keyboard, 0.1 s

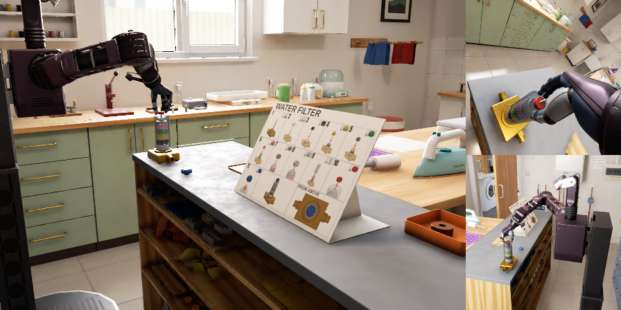R -276 226 1635, 0 100 0, 50 0 87, 33, tips 13 16 105, 20 60 105, 5 63 105, -9 35 52, -18 34 47. Base. Camera 419, 0 24 97, 100 1 0

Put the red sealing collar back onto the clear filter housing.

> d1 r10 s2 z8 thumb 0 -4 0 index 0 4 0 middle 0 4 0
